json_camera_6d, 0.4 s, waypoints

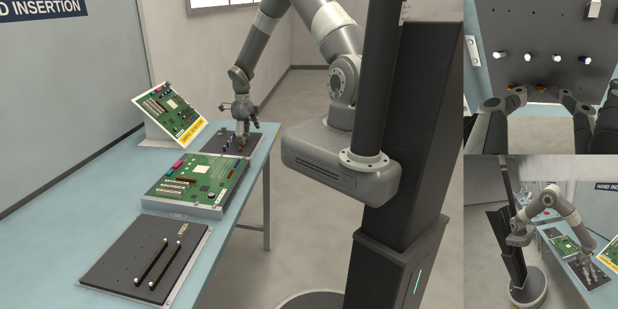R 53 -66 1308, 6 89 45, 31 -45 84, 27, tips 0 -26 176, 30 125 157, 0 24 178, -30 124 157. Base. Camera 575, -6 -89 -45
{"arm": {"position": [0.053, -0.066, 1.308], "rotation": [-0.950, -0.086, 0.301, 0.306, -0.445, 0.841], "gripper": 0.027, "thumb": [0.000, -0.026, 0.176], "index": [0.030, 0.125, 0.157], "middle": [0.000, 0.024, 0.178], "ring": [-0.030, 0.124, 0.157]}, "base": [0.000, 0.000, 0.000]}

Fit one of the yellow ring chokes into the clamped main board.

{"arm": {"position": [0.053, -0.062, 1.311], "rotation": [-0.950, -0.087, 0.300, 0.306, -0.447, 0.841], "gripper": 0.025, "thumb": [0.000, -0.024, 0.176], "index": [0.030, 0.125, 0.156], "middle": [0.000, 0.021, 0.178], "ring": [-0.030, 0.125, 0.157]}, "base": [0.000, 0.000, 0.000]}
